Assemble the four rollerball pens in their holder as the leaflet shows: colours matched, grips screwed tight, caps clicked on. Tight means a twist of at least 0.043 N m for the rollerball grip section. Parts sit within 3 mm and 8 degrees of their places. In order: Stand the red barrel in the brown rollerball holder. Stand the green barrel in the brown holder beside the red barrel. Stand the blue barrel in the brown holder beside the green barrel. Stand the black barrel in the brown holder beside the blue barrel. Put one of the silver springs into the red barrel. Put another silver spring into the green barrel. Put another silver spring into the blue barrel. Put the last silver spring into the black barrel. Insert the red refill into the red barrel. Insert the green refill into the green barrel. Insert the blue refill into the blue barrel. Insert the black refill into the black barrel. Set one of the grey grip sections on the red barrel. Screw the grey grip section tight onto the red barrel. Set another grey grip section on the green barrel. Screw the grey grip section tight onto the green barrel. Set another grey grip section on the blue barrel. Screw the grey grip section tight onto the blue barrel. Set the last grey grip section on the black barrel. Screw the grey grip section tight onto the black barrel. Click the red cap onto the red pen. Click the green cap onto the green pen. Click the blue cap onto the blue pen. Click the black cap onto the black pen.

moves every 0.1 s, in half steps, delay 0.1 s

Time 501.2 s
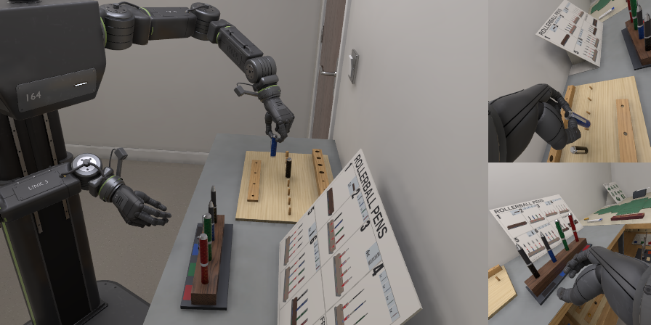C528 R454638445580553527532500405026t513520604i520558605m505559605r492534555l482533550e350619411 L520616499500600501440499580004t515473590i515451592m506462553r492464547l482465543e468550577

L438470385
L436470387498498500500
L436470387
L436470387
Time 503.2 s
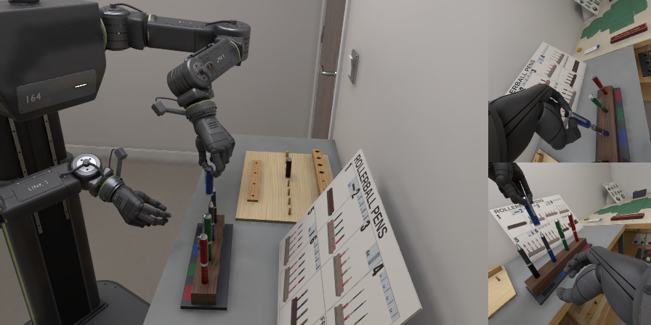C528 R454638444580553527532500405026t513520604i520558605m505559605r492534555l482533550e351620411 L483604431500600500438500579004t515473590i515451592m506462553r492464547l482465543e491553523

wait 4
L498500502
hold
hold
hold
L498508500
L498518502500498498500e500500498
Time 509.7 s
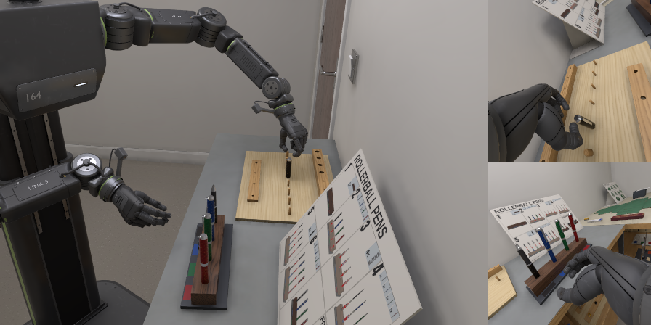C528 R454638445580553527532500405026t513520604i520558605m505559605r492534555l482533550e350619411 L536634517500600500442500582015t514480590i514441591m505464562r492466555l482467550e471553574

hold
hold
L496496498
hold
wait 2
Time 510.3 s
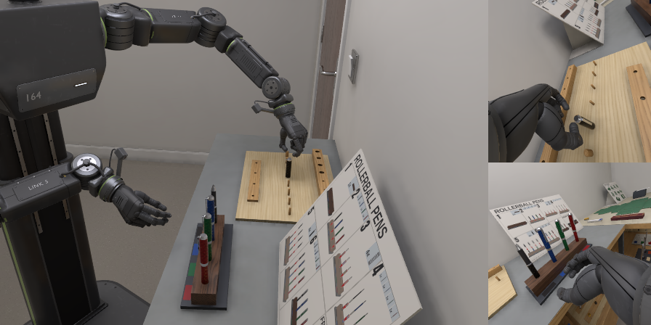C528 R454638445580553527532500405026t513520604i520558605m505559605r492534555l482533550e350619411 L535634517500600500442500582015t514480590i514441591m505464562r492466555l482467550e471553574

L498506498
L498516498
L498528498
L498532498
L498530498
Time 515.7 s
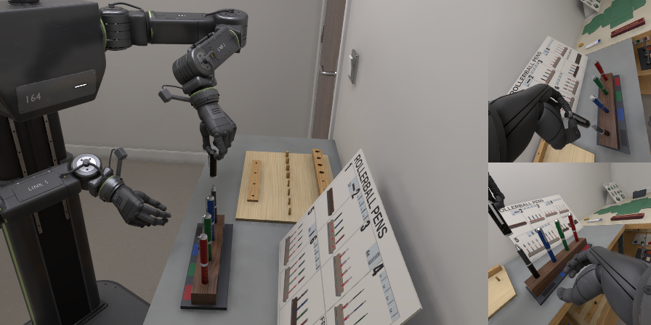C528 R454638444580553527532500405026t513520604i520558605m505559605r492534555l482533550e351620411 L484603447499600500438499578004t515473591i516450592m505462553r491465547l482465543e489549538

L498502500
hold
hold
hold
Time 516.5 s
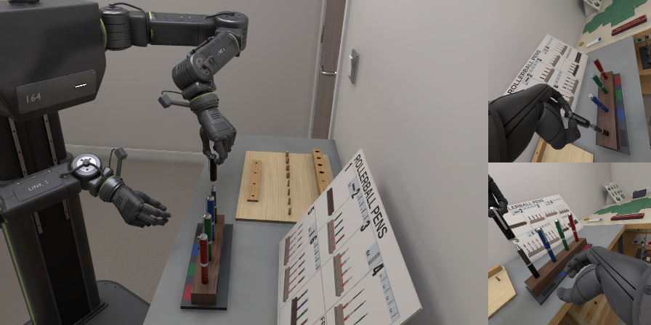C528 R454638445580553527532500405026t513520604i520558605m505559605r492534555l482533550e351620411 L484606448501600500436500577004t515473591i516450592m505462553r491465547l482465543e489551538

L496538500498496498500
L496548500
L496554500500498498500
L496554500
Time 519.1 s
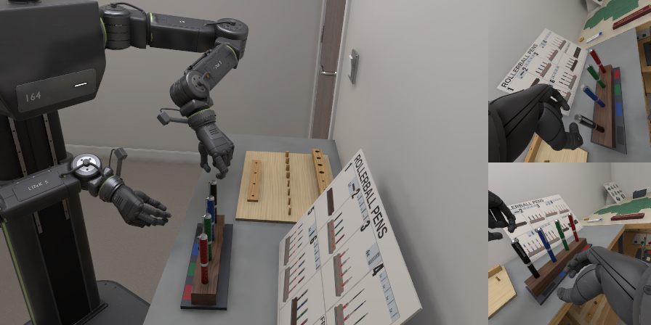C528 R454638444580553528532500405026t513520604i520558605m505559605r492534555l482533550e350619411 L483611451502600499435502576015t514480590i514441591m505464559r492466552l482467546e488553543

L478440575i499493500l500500501
L479450567m500500502r500500502
L483460553r500500502l500500501
L488472537502500502500l501500501
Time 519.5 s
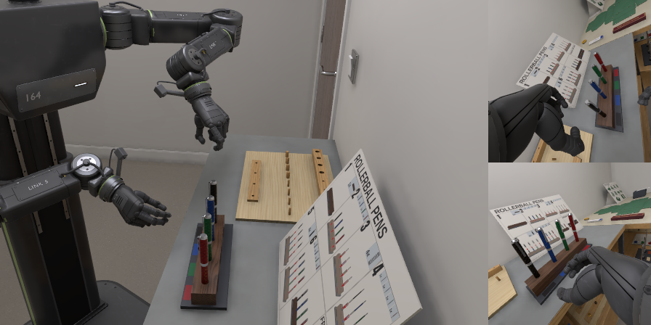C528 R454638445580553527532500405026t513520604i520558605m505559605r492534555l482533550e351619411 L480601464503600499435503576025t513487590i513435591m505464562r492466553l482467548e484549556

L491482524r500500502l501500501
L495490514l500500501
Ll500500502
hold
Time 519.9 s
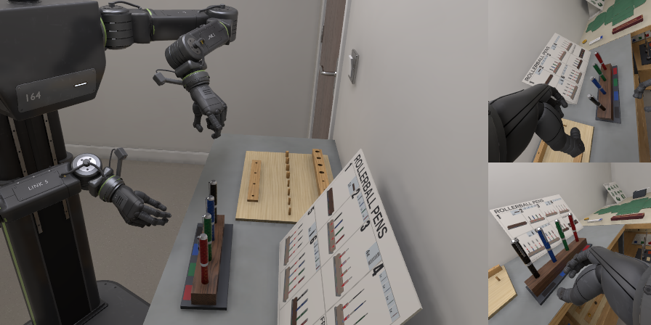C528 R454638445580553527532500405026t513520604i520558605m505559605r492534555l482533550e351619411 L478598468502600500435502576025t513487590i513434591m505464562r492466555l482467549e482548559

hold
hold
hold
hold
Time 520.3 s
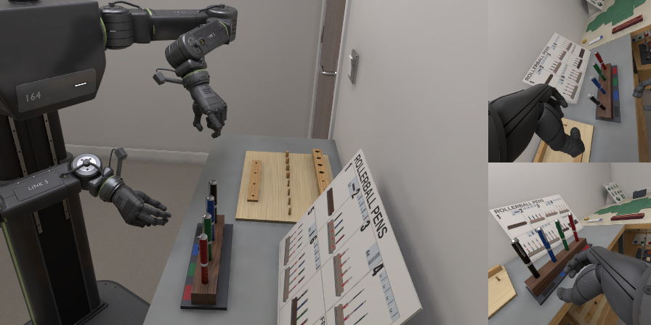C528 R454638445580553527532500405026t513520604i520558605m505559605r492534555l482533550e351619411 L478598468502600500435501576025t513487590i513434591m505464562r492466556l482467550e482548559

hold
hold
hold
hold
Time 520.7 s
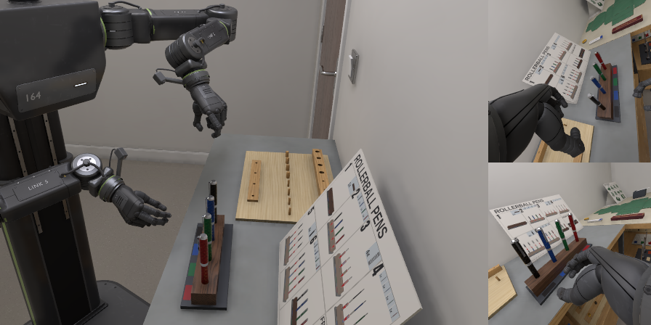C528 R454638445580553527532500405026t513520604i520558605m505559605r492534555l482533550e351619411 L478598468502600500435501576025t513487590i513434591m505464562r492466556l482467550e482548559

done
